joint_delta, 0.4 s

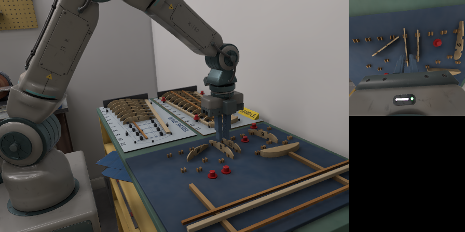R joints 21 27 20 105 -12 50 -87, 549 -47 63, 0 0 -100, 100 2 0, 13. Torso joints 511. Base. Camera 161 -663 387, 34 88 -34, 92 -39 -7

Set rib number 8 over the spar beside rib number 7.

R494521493513489466509500
